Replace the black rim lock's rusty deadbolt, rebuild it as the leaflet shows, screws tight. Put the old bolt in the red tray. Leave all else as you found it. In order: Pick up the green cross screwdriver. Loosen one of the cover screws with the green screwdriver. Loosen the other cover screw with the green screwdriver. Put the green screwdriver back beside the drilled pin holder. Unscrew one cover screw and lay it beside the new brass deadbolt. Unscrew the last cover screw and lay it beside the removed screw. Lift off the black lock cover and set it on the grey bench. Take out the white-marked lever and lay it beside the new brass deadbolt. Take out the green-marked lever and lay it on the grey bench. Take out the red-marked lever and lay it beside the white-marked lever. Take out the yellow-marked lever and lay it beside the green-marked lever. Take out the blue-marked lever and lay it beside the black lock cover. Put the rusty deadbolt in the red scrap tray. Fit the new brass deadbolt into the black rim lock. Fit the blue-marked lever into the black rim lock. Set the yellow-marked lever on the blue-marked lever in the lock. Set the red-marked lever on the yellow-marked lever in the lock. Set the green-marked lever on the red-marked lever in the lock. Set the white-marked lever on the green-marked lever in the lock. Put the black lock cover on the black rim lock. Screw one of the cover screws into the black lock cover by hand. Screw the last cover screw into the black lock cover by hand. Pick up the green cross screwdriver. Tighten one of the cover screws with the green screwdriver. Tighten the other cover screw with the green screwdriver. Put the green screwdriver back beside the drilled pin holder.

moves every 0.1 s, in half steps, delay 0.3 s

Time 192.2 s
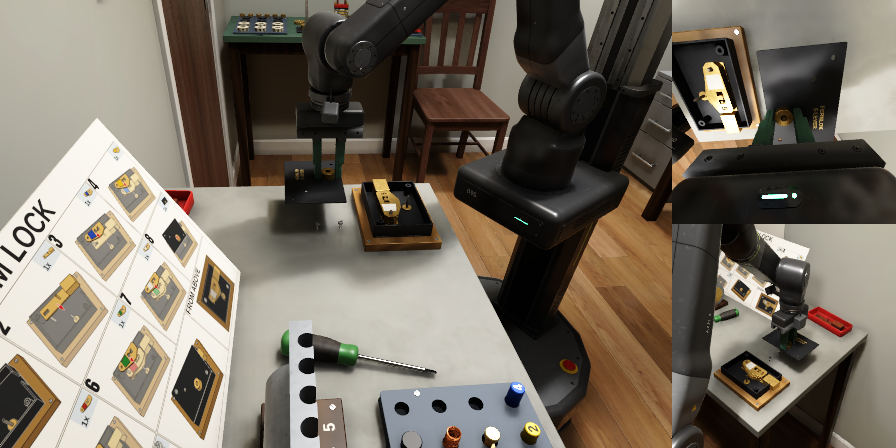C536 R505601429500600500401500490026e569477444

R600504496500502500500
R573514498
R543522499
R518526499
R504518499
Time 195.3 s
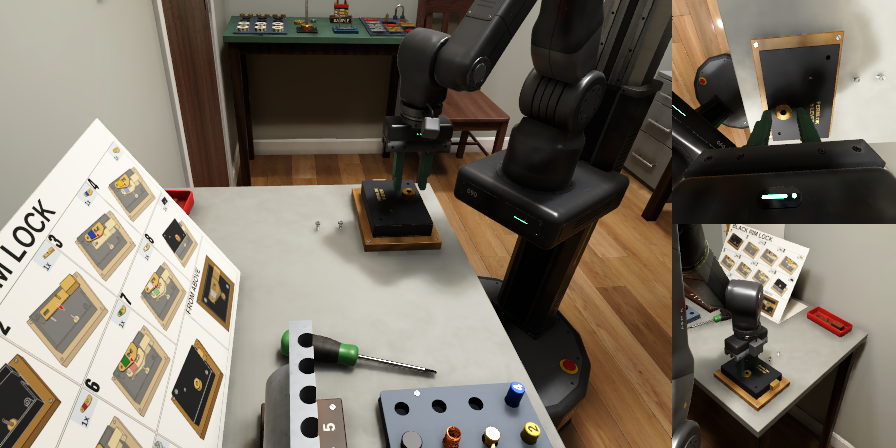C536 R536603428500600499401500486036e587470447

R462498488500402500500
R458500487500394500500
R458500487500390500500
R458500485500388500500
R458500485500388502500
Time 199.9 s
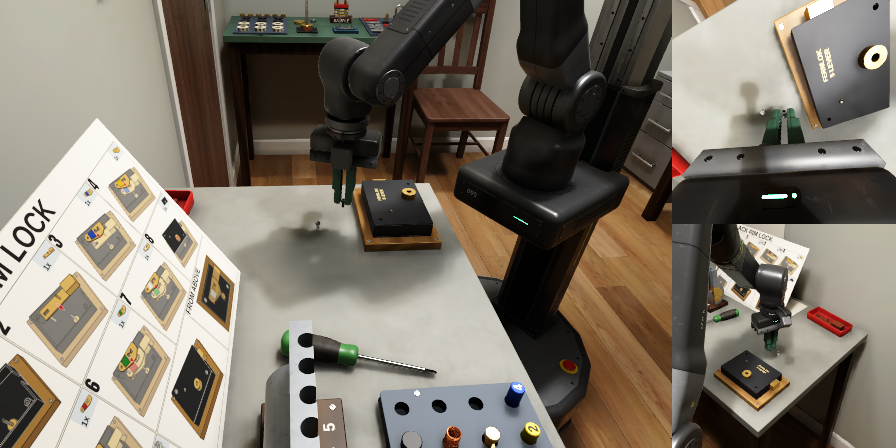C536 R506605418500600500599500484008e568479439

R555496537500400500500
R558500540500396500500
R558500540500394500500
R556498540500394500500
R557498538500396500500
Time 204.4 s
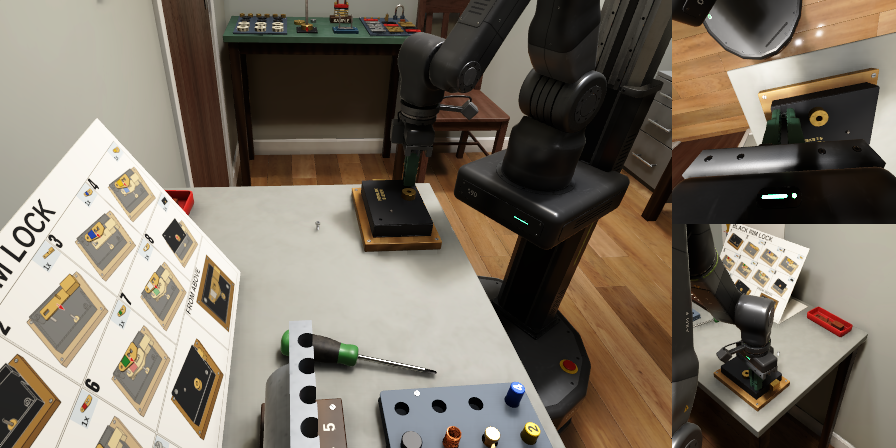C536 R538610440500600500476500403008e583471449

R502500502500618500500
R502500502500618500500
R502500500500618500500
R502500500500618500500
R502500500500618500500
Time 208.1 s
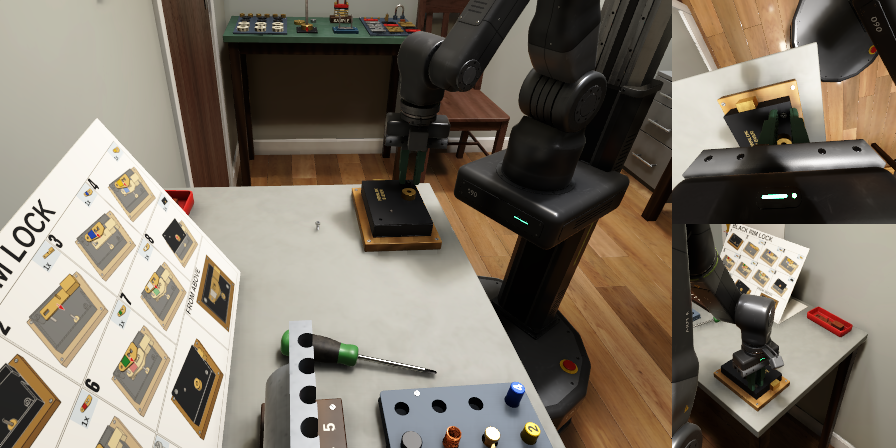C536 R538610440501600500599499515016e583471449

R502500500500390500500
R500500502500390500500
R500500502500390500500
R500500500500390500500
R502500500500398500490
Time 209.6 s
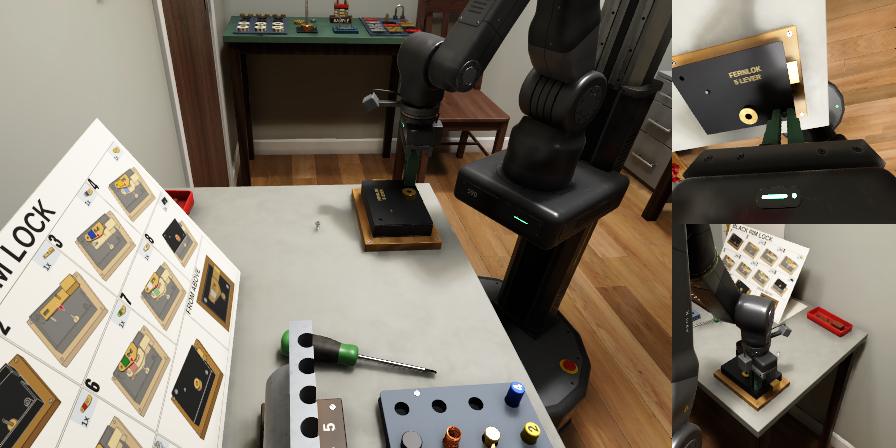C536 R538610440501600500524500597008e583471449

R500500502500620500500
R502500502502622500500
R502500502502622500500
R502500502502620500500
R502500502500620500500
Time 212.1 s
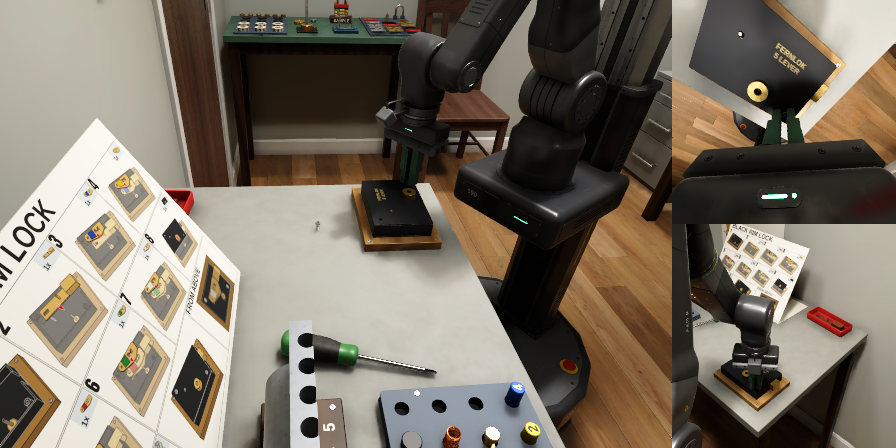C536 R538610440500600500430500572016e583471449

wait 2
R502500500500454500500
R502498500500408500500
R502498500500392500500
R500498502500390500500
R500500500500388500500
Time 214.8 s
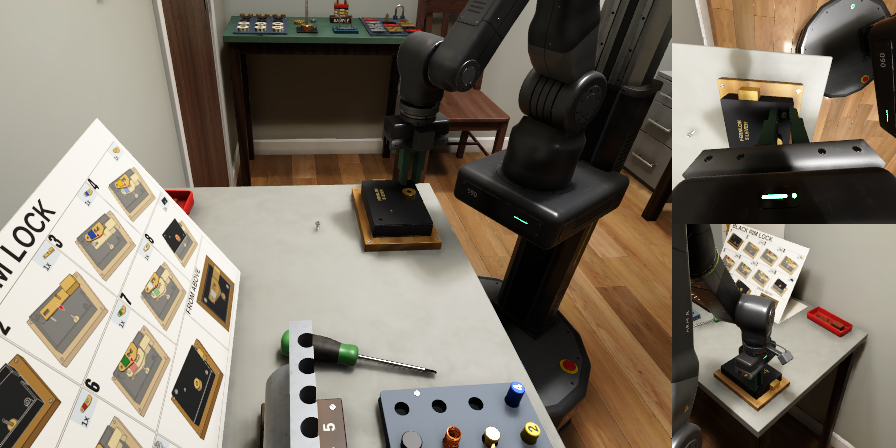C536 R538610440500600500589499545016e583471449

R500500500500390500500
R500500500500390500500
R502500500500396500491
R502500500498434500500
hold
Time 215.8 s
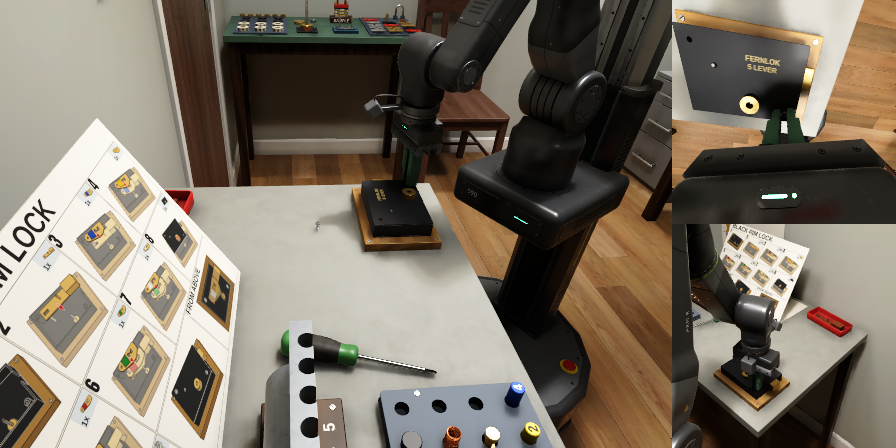C536 R538610440500600500467500594008e583471449

R500500502502596500500
R500500502502616500500
R500498502500620500500
R500498502500620500500
R500498502502620500500
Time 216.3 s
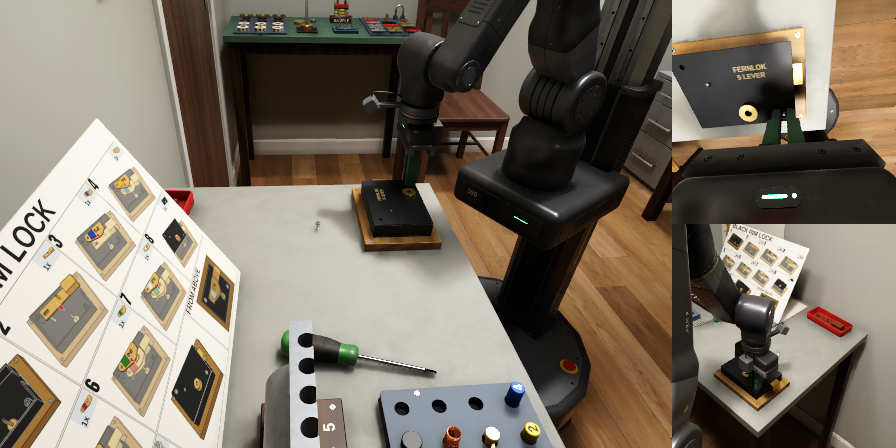C536 R538610440501600500514500599008e583471449

R502498502502620500500
R502498502502622500500
R502498502500622500500
R502498502500620500500
R502498502502620500500
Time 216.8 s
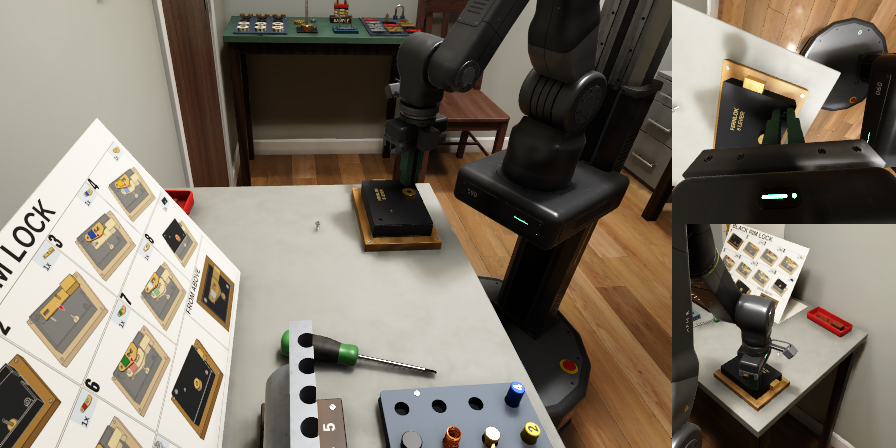C536 R538610440501600500595500531008e583471449

R502498502502620500500
R502498502500620500500
R502498502500618500500
R502498502500618500500
R502498502500618500500
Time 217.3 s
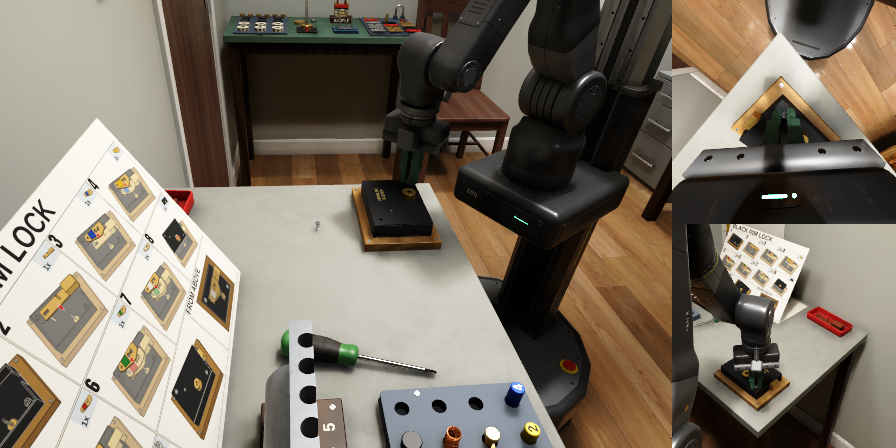C536 R538610440500600500569500427008e583471449

R502498502500618500500
R502498500500620500500
R502498500500620500500
R502498500500618500500
R502498500500618500500
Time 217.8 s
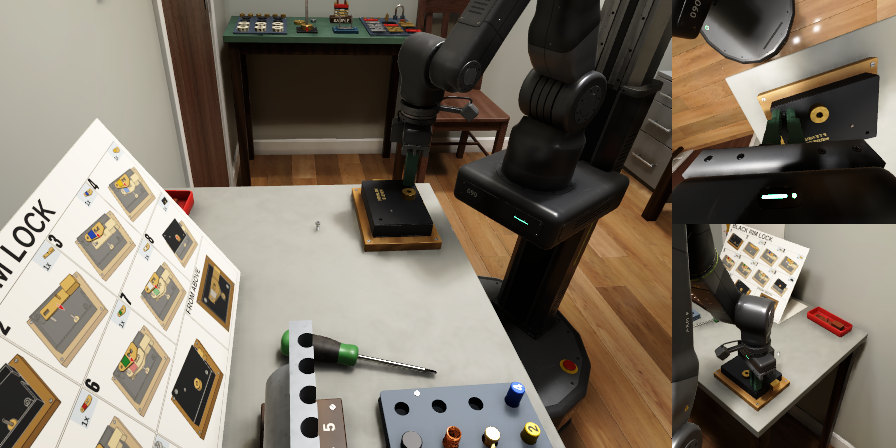C536 R538610440500600500465500406008e583471449

R502498502500618500500
R502498502500618500500
R502498502500620500500
R502498500500620500500
R500498500500610500510
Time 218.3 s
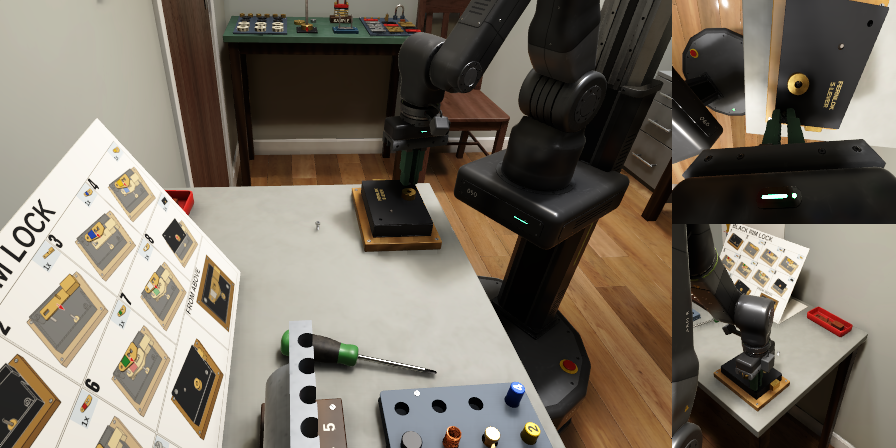C536 R538610440500600500400500491008e583471449

R500498502500572500508
R500498502502530500500
hold
hold
hold
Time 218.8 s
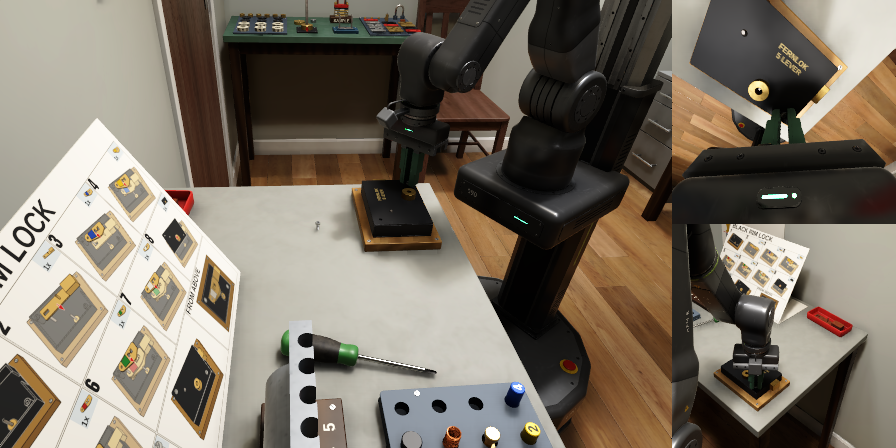C536 R538610440500600500430500572017e583471449

hold
hold
R502498500498454500500
R502498500498408500500
R502498500500392502500
R500498500500390502500
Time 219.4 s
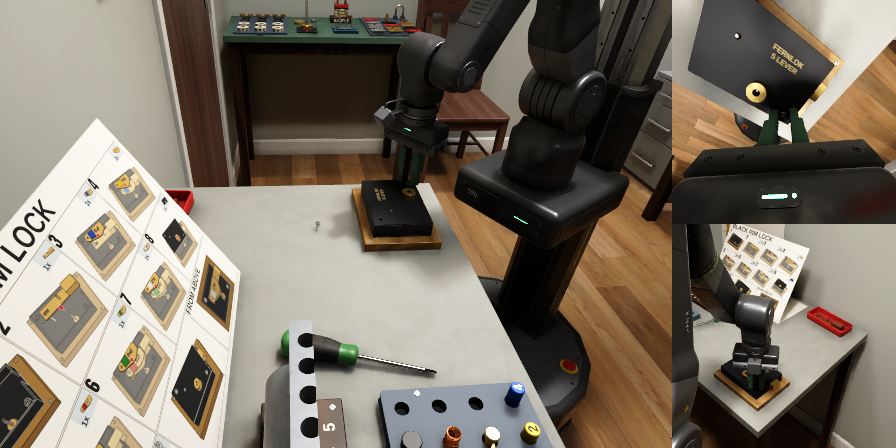C536 R538610440500600500422500562016e583471449

R500500500500388500500
R502500500500388498500
R502500500500390500500
R500498500500390500500
R502498500500390500500
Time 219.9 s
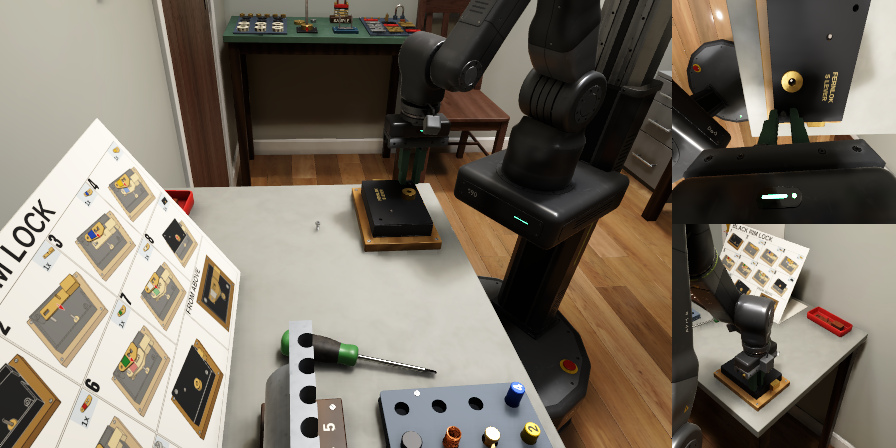C536 R538610440500600500407500464016e583471449

R502500500500390500500
R500500500500390500500
R500500500500388500500
R502500500500388500500
R502498500500390500500
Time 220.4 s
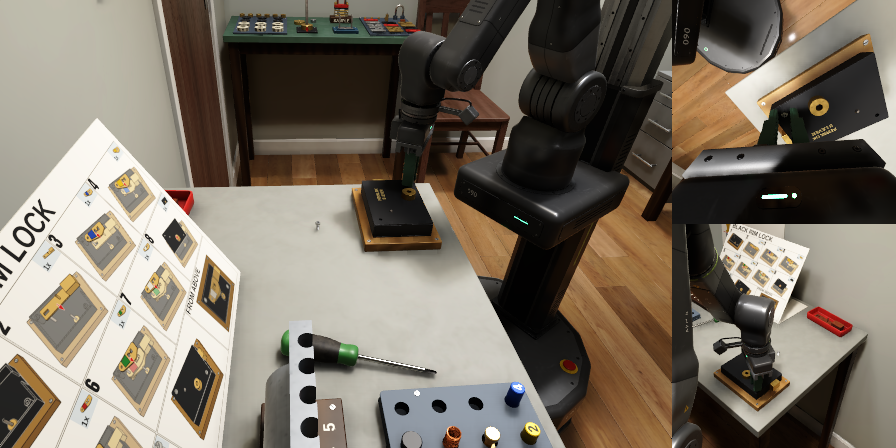C536 R538610440500600500484500401016e583471449

R502498500500390500500
R500500500500390500500
R500500500500390500500
R500500500500390500500
R500498500500388500500
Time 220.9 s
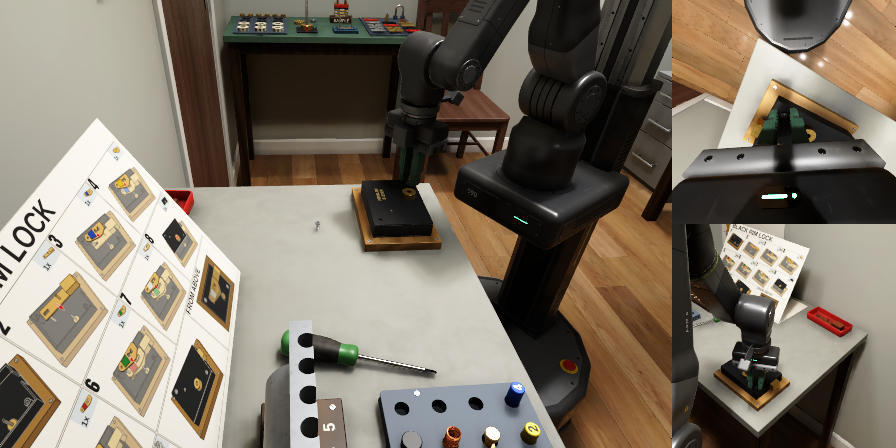C536 R538610440500600499578499437016e583471449

R502498500500388500500
R502500500500390500500
R500500502500390500500
R500500500500390500500
R502500500500390500500
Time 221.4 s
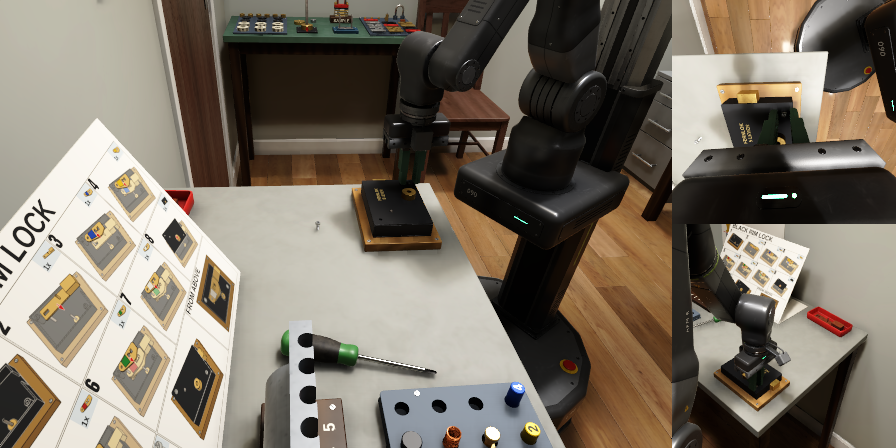C536 R538610440501600500593499536016e583471449

R502500500500390500500
R500500500498390500500
R500500500498388500500
R500500500500396500490
R502500500500436500500
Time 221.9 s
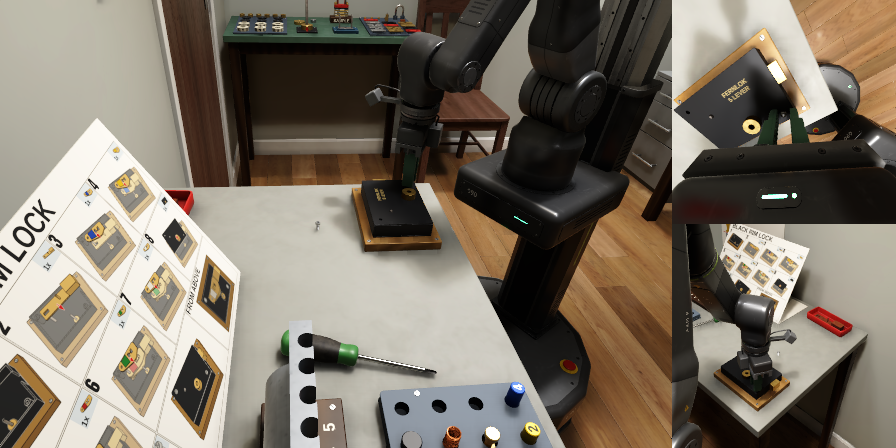C536 R538610440501600501516499599016e583471449

R502498500500478500500
hold
hold
hold
R500500502500508502500
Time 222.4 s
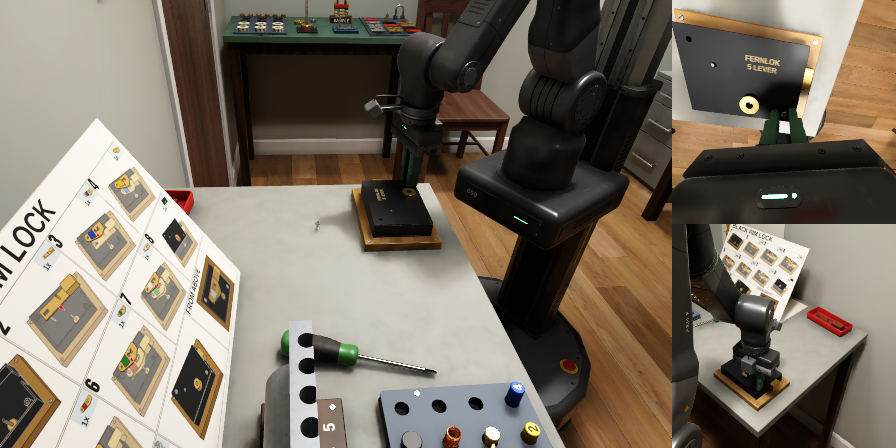C536 R538610440500600501467499594008e583471449

R500500502500550502500
R500500502500594500500
R500500502500616500500
R500500502500620500500
R502500502500620500500
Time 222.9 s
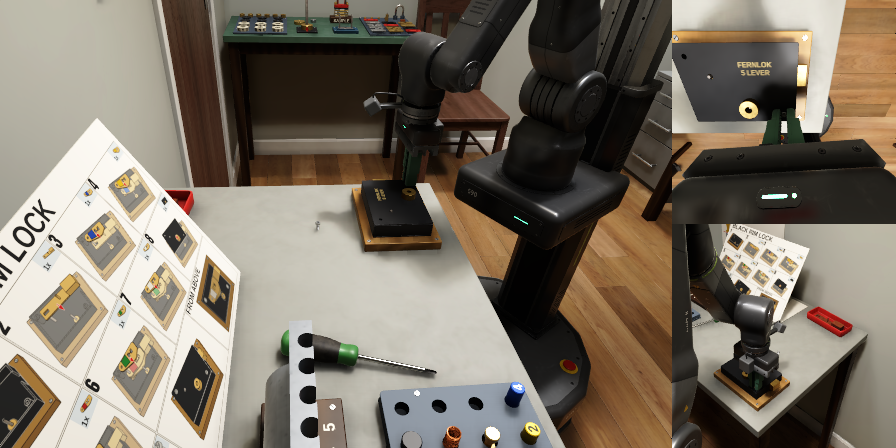C536 R538610440500600500502500600008e583471449

R502500502500620500500
R502500502502620500500
R502500502502620498500
R502500502500620500500
R502500502500620500500
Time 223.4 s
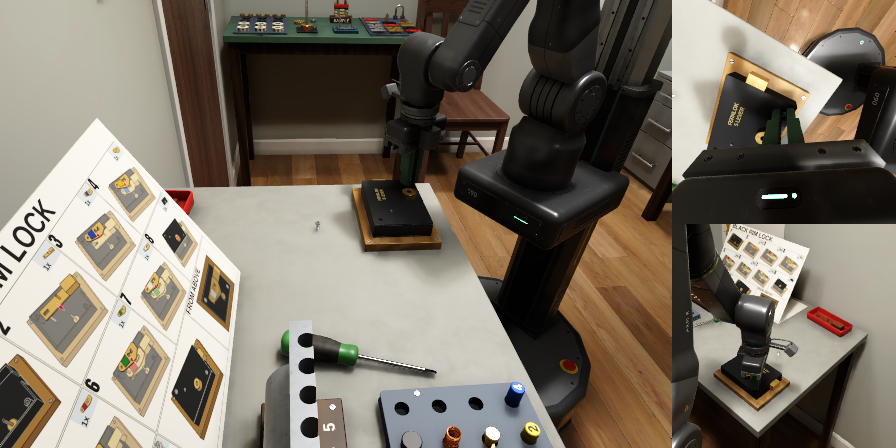C536 R538610440500600500591500542008e583471449

R502500502500620500500
R502500502500618498500
R502498502500618498500
R502498502502618500500
R502498502502618500500
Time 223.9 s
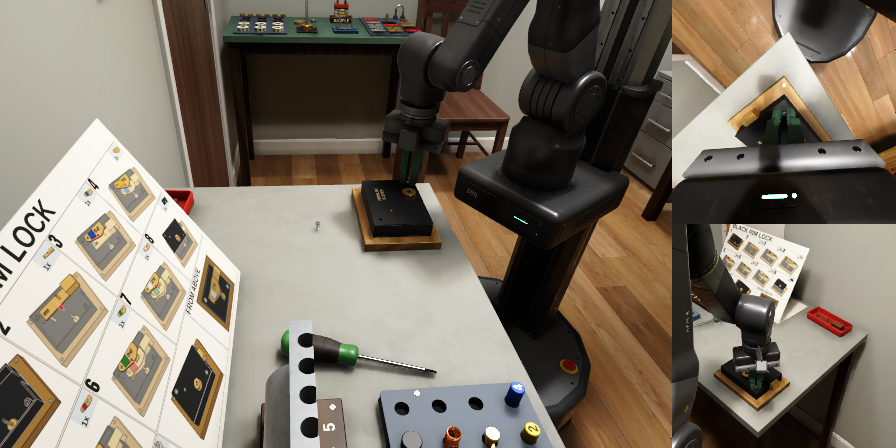C536 R538610440500600499577499436008e583471449

R502498500500618500500
R502498500500620500500
R502498502500620500500
R502498502500618500500
R502498502500618500500
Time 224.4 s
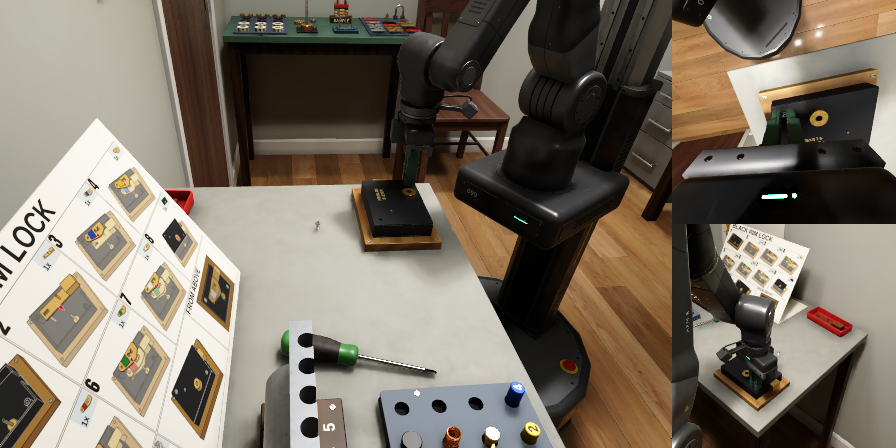C536 R538610440500600500476500403008e583471449

R502498502500618500500
R502498500500620500500
R502500500500620500500
R502500500500618500500
R500500500500618500500
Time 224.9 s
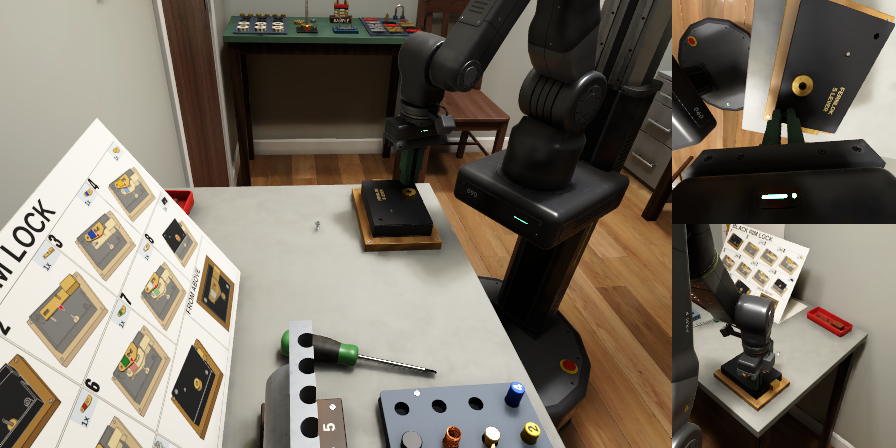C536 R538610440500600500402500480008e583471449

R500500500500610500508
R500500500500572500500
R500498502500530500500
hold
hold
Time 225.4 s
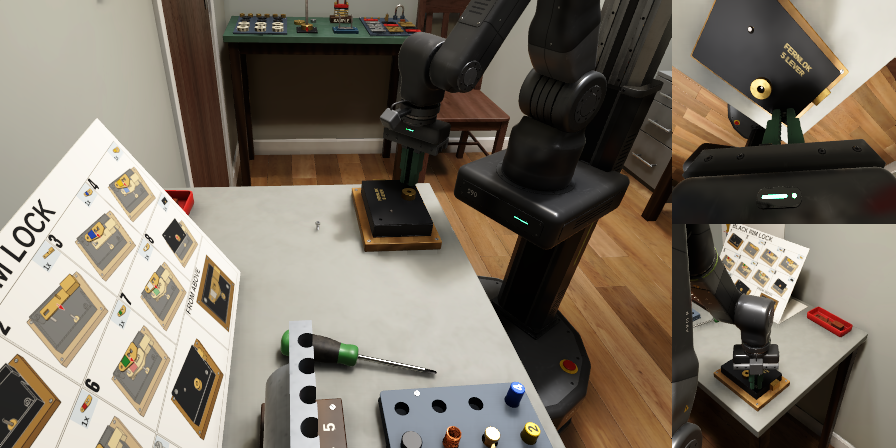C536 R538610440500600500428500570008e583471449

R500500500
hold
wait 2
R502482500
R502464500
R496454497500490500500
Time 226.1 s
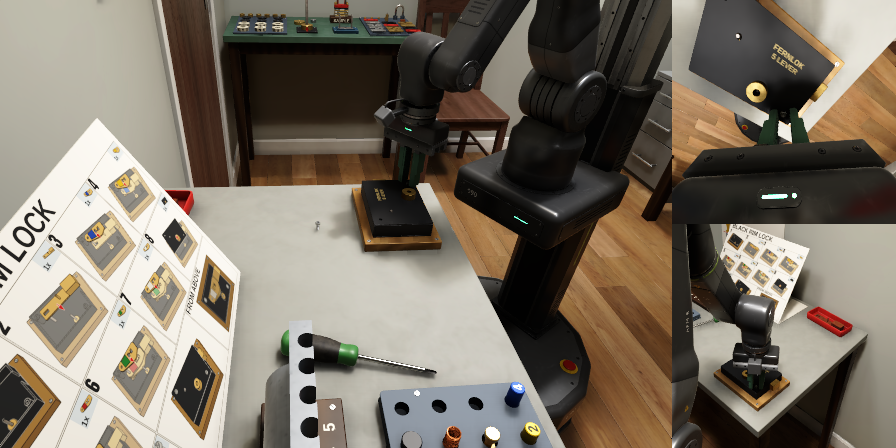C536 R538610440500600500430500572016e583471449

R489454494500474500503
R476468486500448500500
R465486480500424500500
R455498476500406500500
R452500474500396500500
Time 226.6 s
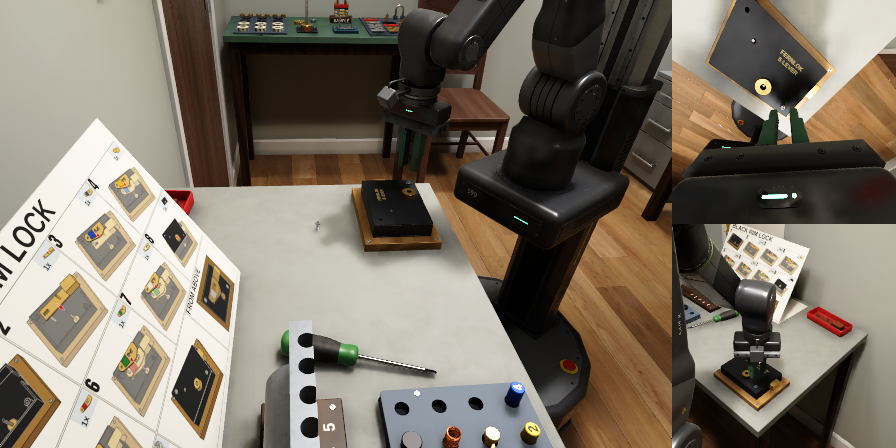C536 R535599438500600500417500555019e591468453

R450500471500390500500
R450500471500388500500
R450500473500388500500
R450500473500388500500
R450500471498388502500
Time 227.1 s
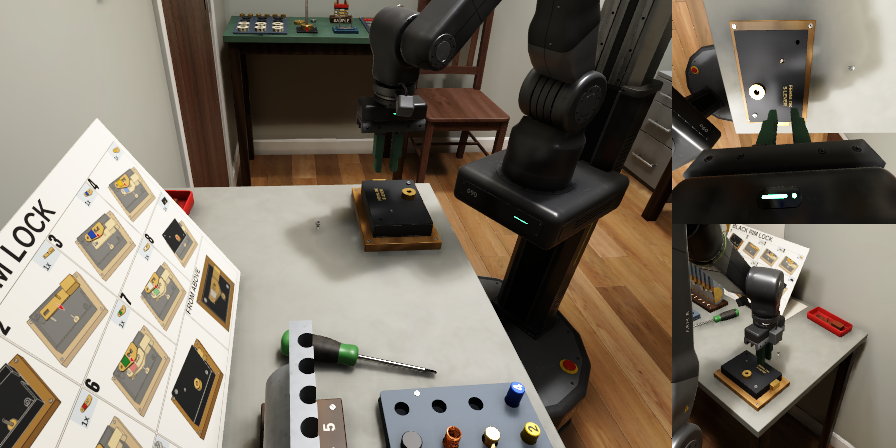C536 R522599431500600500407500462019e581471448

R450498471498388500500
R450498471500388500500
R450500471500388500500
R450500473500388502500
R453500476500392502500
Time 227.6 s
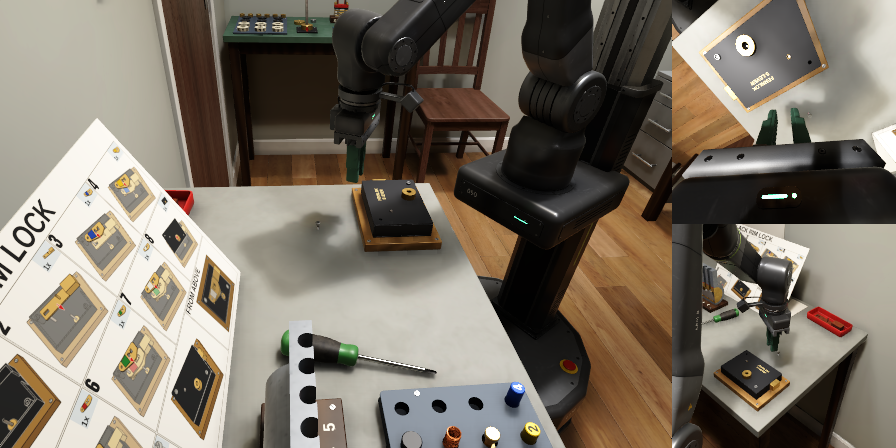C536 R508599423500600500488500401019e571476442

R463512480500410500500
R472528483500434500500
R482544489500458500500
R491552494500476500500
R498550498498488502500
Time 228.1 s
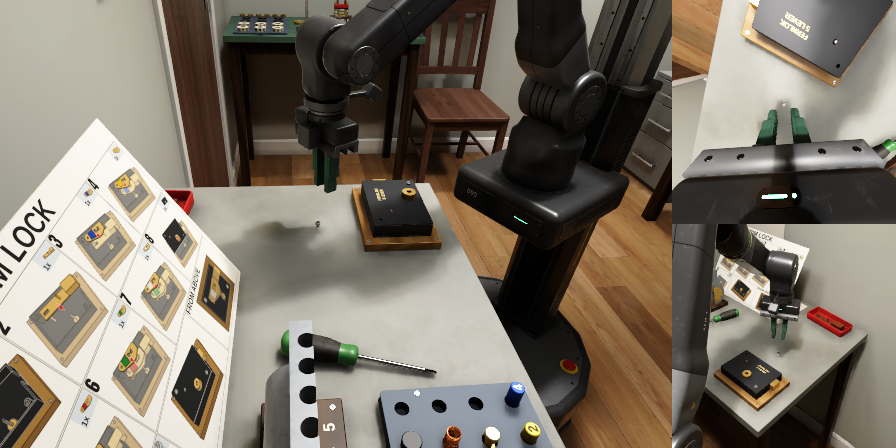C536 R496603417501600500569500428019e562482437

R502540500
R502520502500500500500
hold
hold
R502498500
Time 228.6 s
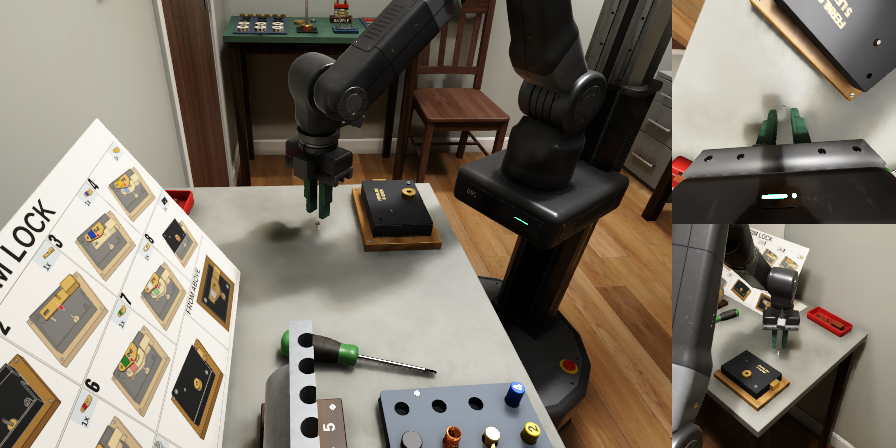C536 R494614416501600500577499436019e555488433

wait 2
R502510500500500502497
R502520500
R502522498
R502520498
R502512500
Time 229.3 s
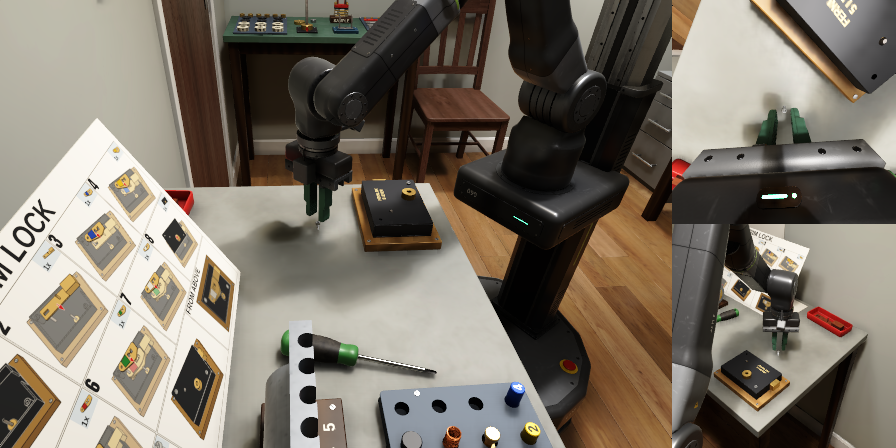C536 R494616416500600500577500436019e554489433

hold
hold
R502498500500502500491
hold
hold
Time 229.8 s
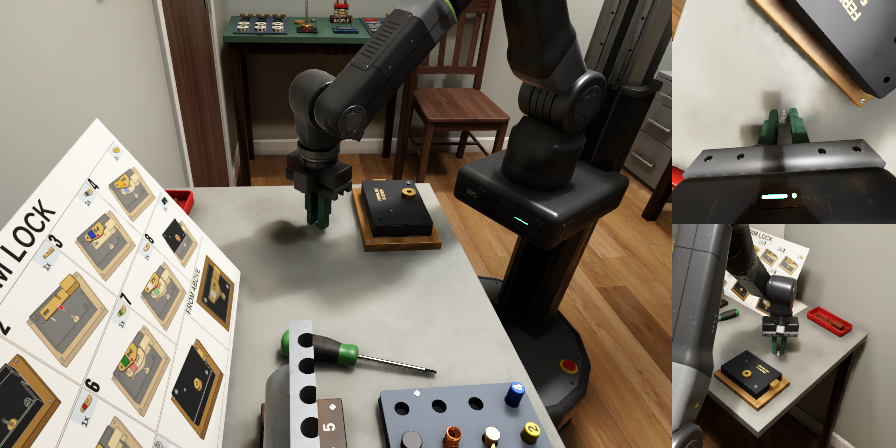C536 R494619416500600500577500436016e553490432

hold
R502500500500500500497
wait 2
R502482500
R502464500500498502500
R502446500500494502500
R506438501500488500500
R508440499500478500500
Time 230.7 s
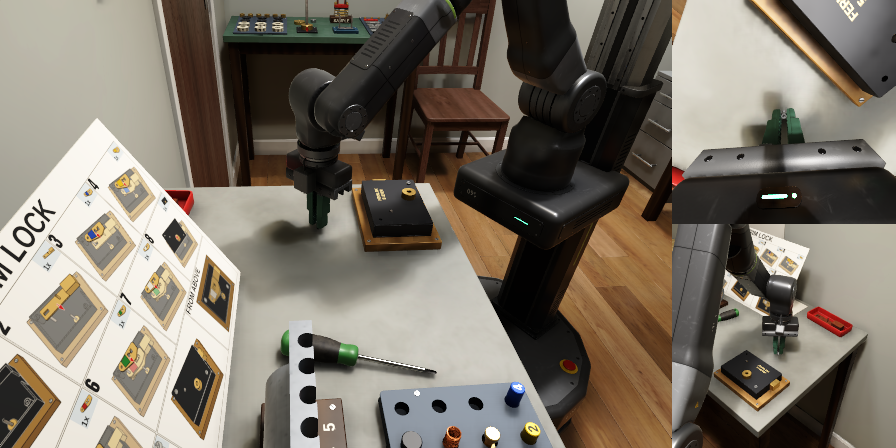C536 R494617416500600500577500436008e555488433

R513450496500466500500
R521466493500442500500
R532482493502418500500
R536492494502402500500
R538498492500394498500
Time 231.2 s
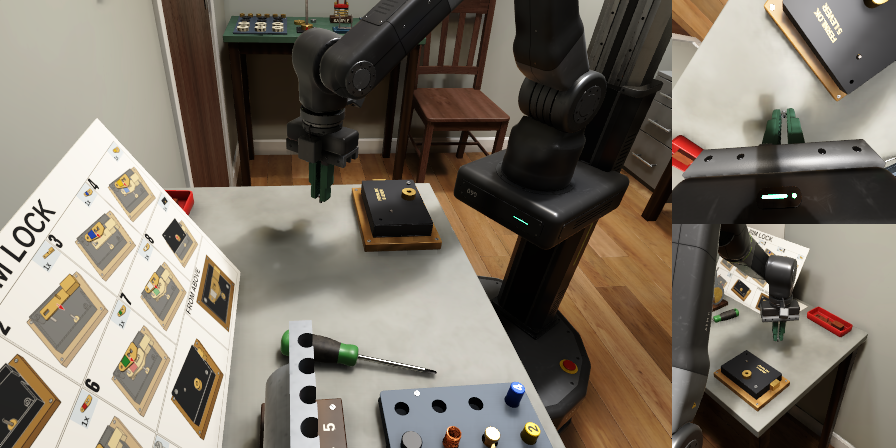C536 R497602415499600499589500455008e564482437

R540498490500392498500
R540498490500390500500
R540498490498390500500
R540500492498390500500
R540500490500390500500
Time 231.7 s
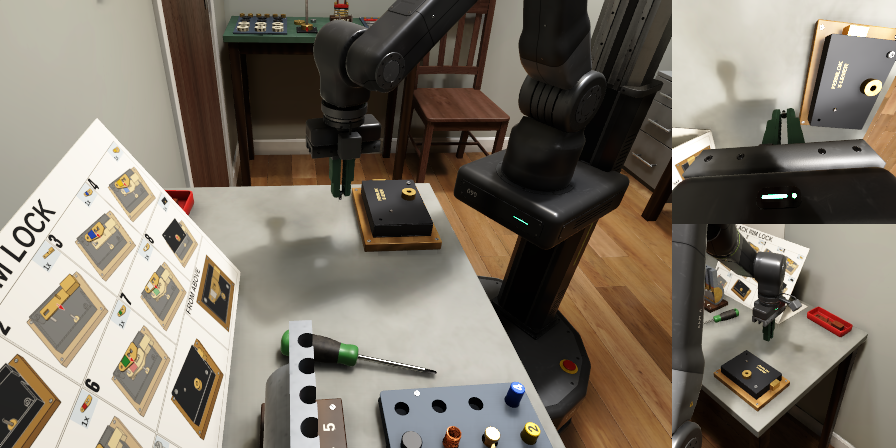C536 R506601412500600500588500547008e570479437

R538498490500392500500
R538498492500396500500
R534500493498404500500
R527506494498424500500
R519514495500446500500
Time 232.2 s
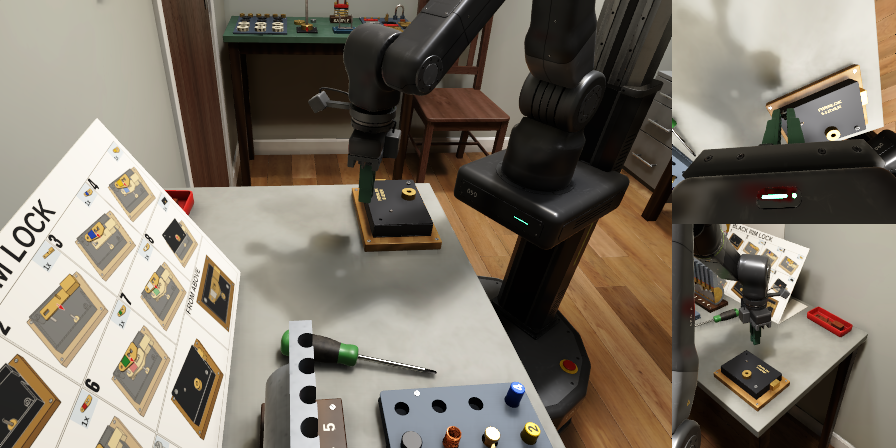C536 R517601410500600500505500600008e576476437

R512524498500470500500
R506528501500488500500
R502518502500496500500
hold
hold
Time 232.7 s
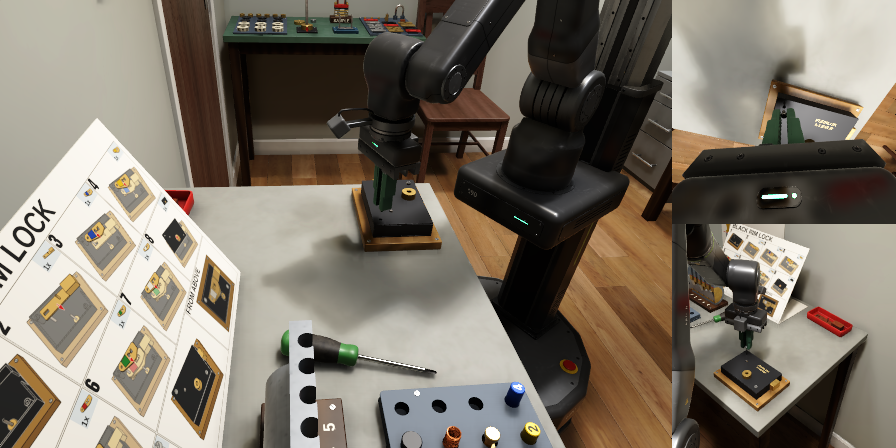C536 R522605408500600500453500588008e576477435

hold
hold
R502502500
R502504502
R502506502
R502506502
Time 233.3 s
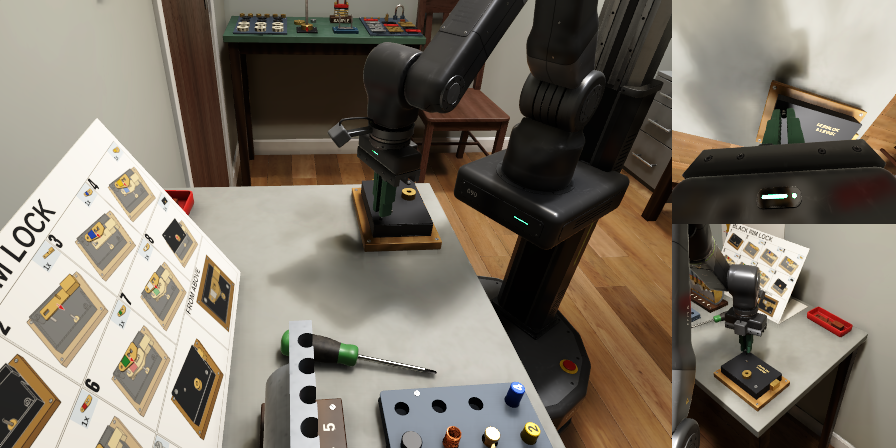C536 R522607408500600500453500588008e575477434

R500506500
R500506500
R502504500
hold
hold
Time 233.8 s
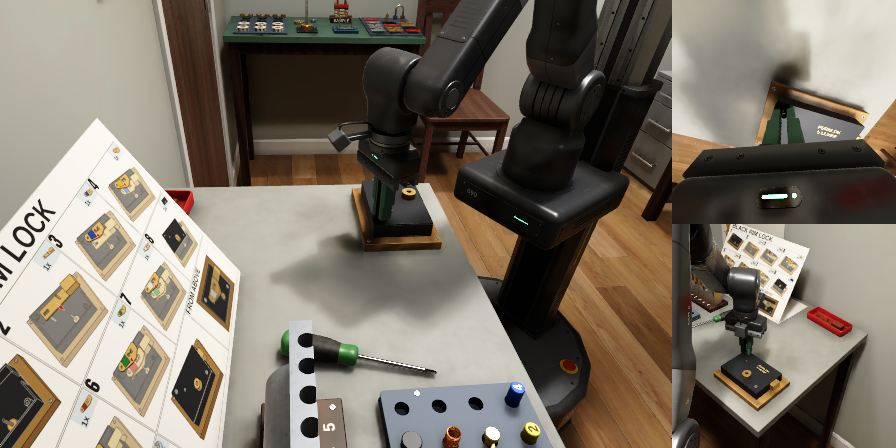C536 R522609409500600500453500588008e574478433

hold
R502504502
R502506502500508500500
R502504500500550500504
R502502500500594500500
R500502500500614500500
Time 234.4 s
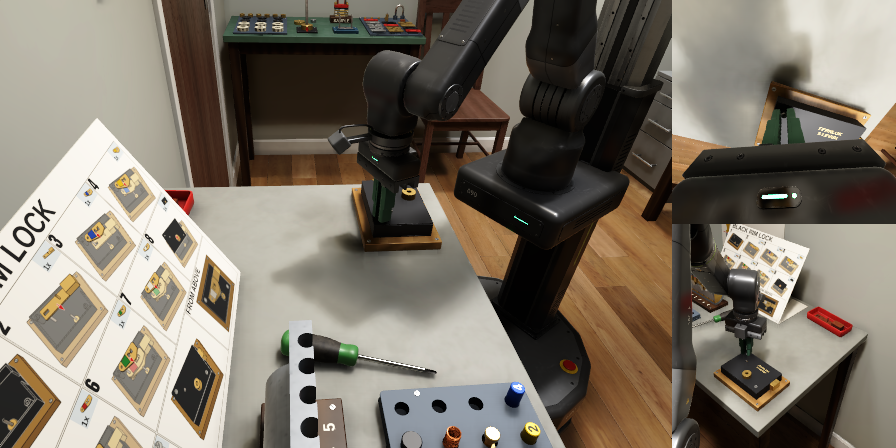C536 R522610409500600500455500589008e574478433

R500502500500620500500
R500502500500620500500
R500500500500620500500
R502500500502620500500
R502500500502620500500
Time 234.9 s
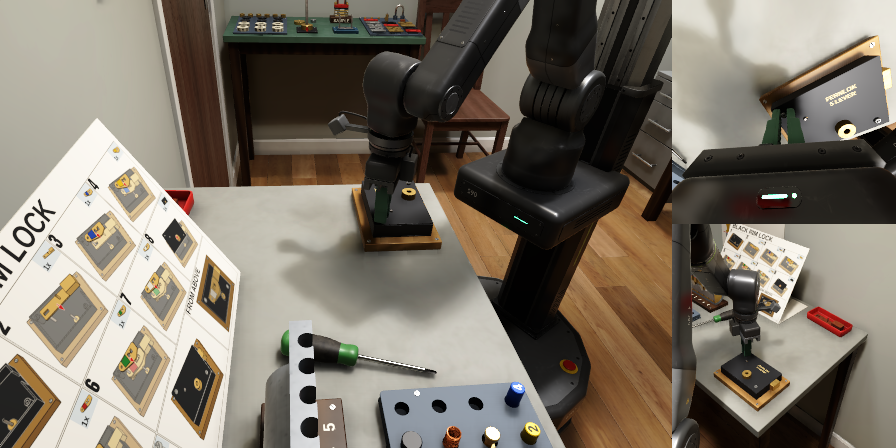C536 R522610408500600500551500586008e574478433

R502500502500618500500
R502500502498618500500
R502500502500620500500
R502500502500620500500
R502500500500618500500
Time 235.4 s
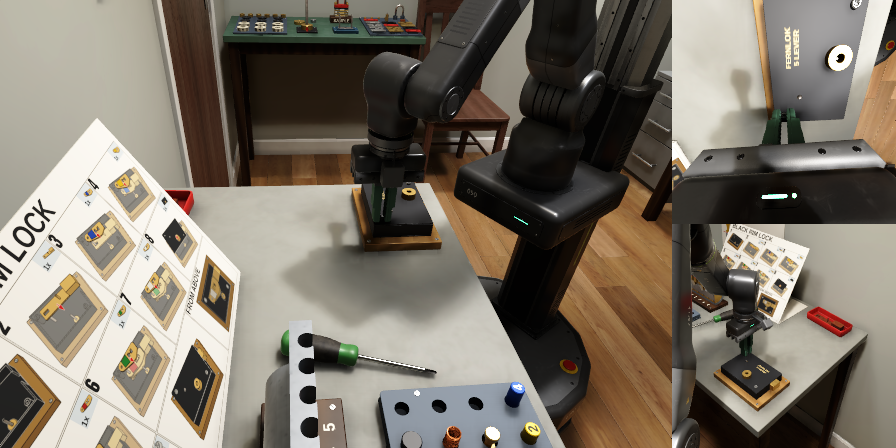C536 R522610408500600500600500491008e574478433

R502500500500618500500
R502500500500618500500
R502500500500618500500
R502500500498618500500
R502500500498620500500
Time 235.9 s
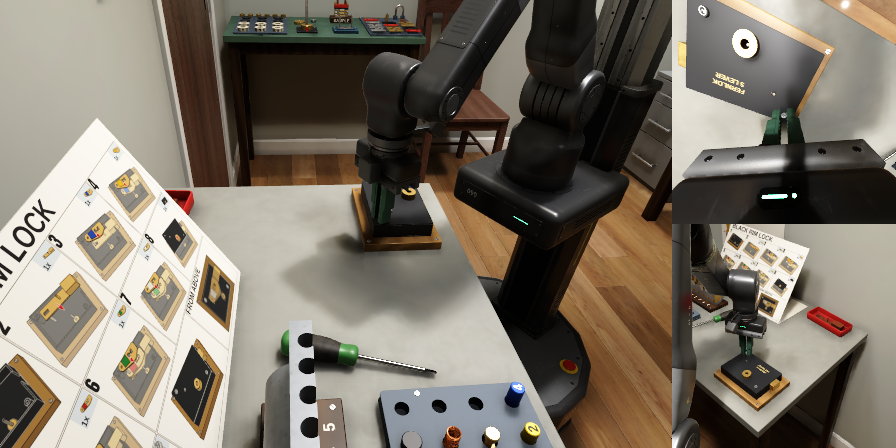C536 R522610408500600500535501406008e574478432

R502500500500620500500
R502500500500618500500
R502500500500618500500
R502500500500618500500
R502500500500618500500
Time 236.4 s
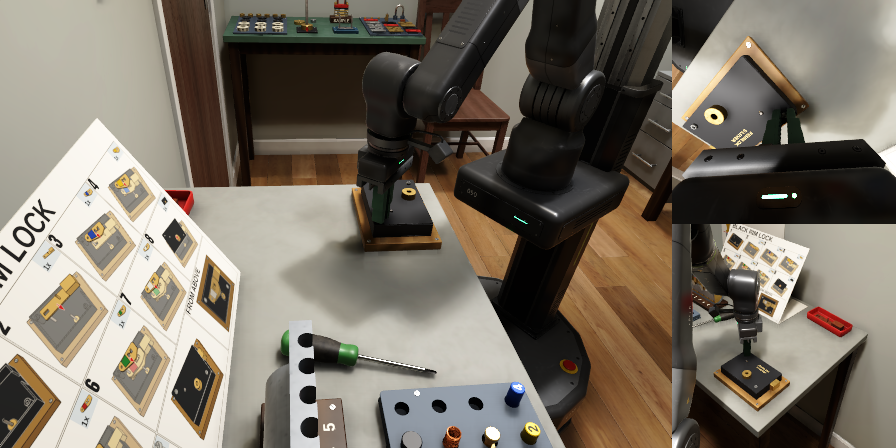C536 R522610409500600501431500428008e573479432

R502500500500618502500
R502500500500620502500
R502500500500612502510
R502500500500572500508
R502500500500528500500
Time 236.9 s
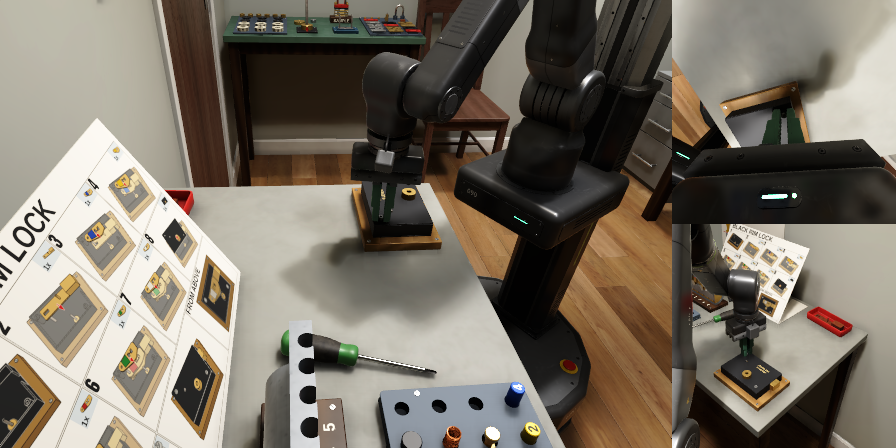C536 R522610409500600500405500531008e574478432

R502500500500508500500
hold
hold
hold
hold
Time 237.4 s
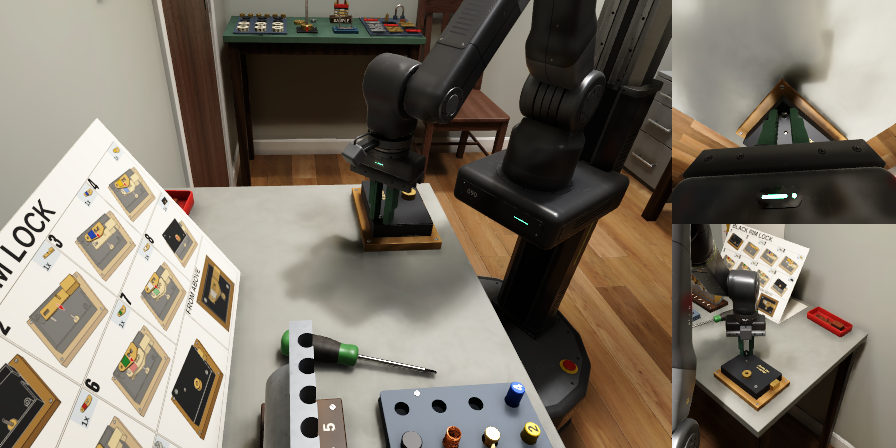C536 R522610409500600500421500561016e573479432

R500496500498452500500
R500494500498406500500
R502494500500390500500
R502498502500390500500
R502500502500390500500
R502500502500390500500
R502498500500388500500
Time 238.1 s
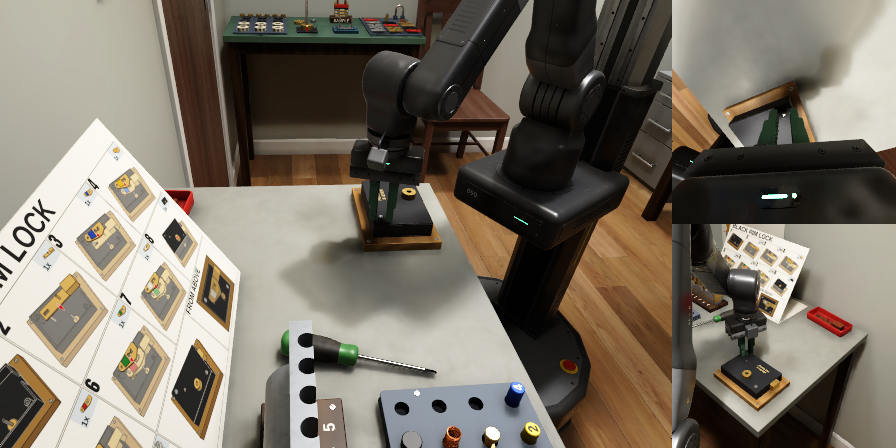C536 R522609408500600500400500499016e574478433

R500498500500388500500
R500498500500390500500
R502500500500390500500
R502500502500390500500
R502498502500390500500
